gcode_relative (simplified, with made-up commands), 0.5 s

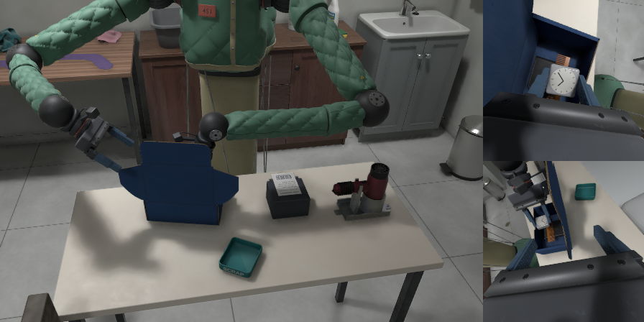R 733 -213 261, -1 77 -64, 100 0 -2, 110. L 635 -66 122, 4 -49 -87, -100 -9 0, 52. Base. Camera 1678 204 964, -80 -7 -60, -9 100 0

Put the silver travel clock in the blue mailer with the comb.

T2 G91 G1 X4.9 Y3.4 Z-48.7 A-0.2 B0.0 C0.0 S32.1
